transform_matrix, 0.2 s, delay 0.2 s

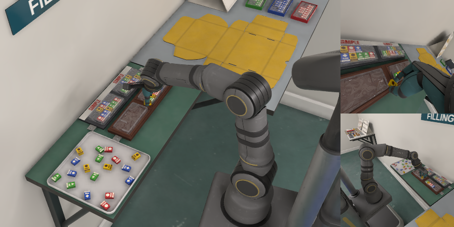R 441 -210 854, 5 12 -99, 30 -95 -10, 4, tips 12 28 104, 13 52 105, 6 37 56. Base. Camera 72 717 1829, 21 -66 -72, -95 -31 1
matrix: 0.951 0.304 0.050 0.441 0.297 -0.947 0.123 -0.210 0.085 -0.102 -0.991 0.854; gripper: 0.004; thumb: 0.012 0.028 0.104; index: 0.013 0.052 0.105; middle: 0.006 0.037 0.056
base: 0.000 0.000 0.000

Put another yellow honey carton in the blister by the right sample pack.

matrix: 0.987 -0.079 0.141 0.437 -0.098 -0.987 0.130 -0.322 0.129 -0.142 -0.981 0.847; gripper: 0.000; thumb: 0.014 0.033 0.103; index: 0.013 0.047 0.104
